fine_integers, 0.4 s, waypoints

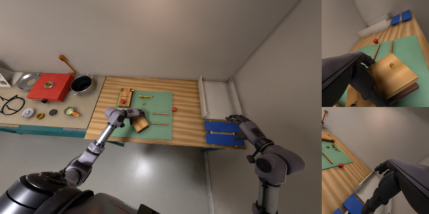R 500 -276 1148, 28 19 -94, 77 54 34, 96, tips 15 -12 123, 26 105 124, 5 106 125, -16 106 122, -40 102 103. L 404 292 926, -4 -14 -99, -83 56 -4, 96, tips 15 15 122, 25 -99 126, 5 -98 126, -15 -97 122, -39 -96 106. Base. Camera 217 24 1720, 40 17 -90, 38 -92 0
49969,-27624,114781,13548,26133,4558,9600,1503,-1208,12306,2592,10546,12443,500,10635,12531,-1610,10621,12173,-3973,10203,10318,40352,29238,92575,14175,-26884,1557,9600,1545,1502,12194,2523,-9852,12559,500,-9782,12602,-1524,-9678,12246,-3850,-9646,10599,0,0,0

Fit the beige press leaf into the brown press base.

49986,-27630,114791,13546,26133,4561,9600,1499,-1201,12307,2592,10539,12445,500,10631,12533,-1610,10615,12175,-3972,10200,10320,40534,29207,91766,14055,-26878,1668,8319,1448,-1075,12690,2521,-8326,12763,500,-9206,12620,-1533,-9120,12307,-3850,-9394,10699,-5,10,0
